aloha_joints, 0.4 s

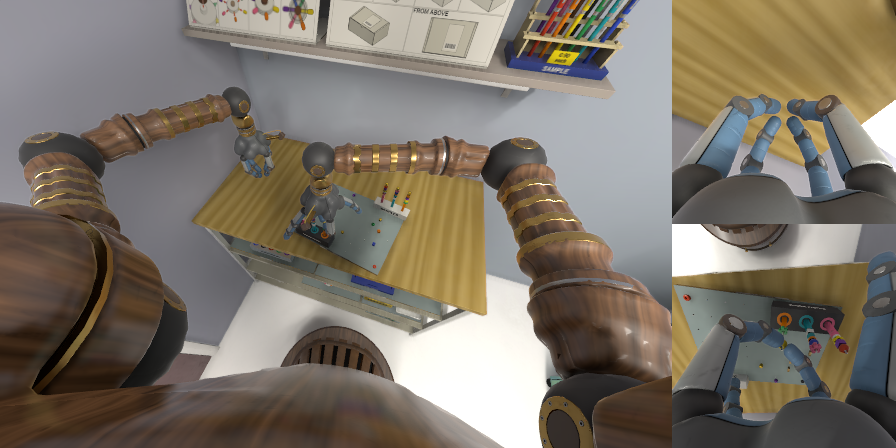R joints 10 81 -97 108 79 -86 64, 506 136 969, -1 0 -100, 83 56 0, 8, tips 0 -14 162, 132 0 169, 0 14 163, -132 0 168. L joints 61 84 -98 89 84 -81 101, 714 444 961, 0 0 -100, -32 -95 0, 19, tips 0 20 179, 20 0 179, 0 -19 179, -19 0 179. Torso joints 389. Base. Camera 106 17 1619, 53 10 -84, 19 -98 0
[1.057, 1.465, -1.718, 1.557, 1.465, -1.419, 1.765, 0.10, 0.000, 0.020, 0.179, 0.020, 0.000, 0.179, 0.000, -0.019, 0.179, -0.019, 0.000, 0.179, 0.179, 1.414, -1.697, 1.880, 1.383, -1.498, 1.123, 0.04, 0.000, -0.014, 0.162, 0.132, 0.000, 0.169, 0.000, 0.014, 0.163, -0.132, 0.000, 0.168, 0.389, 0.000, 0.000, 0.000]

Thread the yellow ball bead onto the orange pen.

[1.057, 1.467, -1.717, 1.558, 1.466, -1.420, 1.765, 0.10, 0.000, 0.020, 0.179, 0.020, 0.000, 0.179, 0.000, -0.019, 0.179, -0.020, 0.000, 0.179, 0.175, 1.395, -1.740, 1.862, 1.351, -1.460, 1.120, 0.03, 0.000, -0.014, 0.162, 0.132, 0.000, 0.168, 0.000, 0.014, 0.163, -0.132, 0.000, 0.168, 0.388, 0.000, 0.000, 0.000]
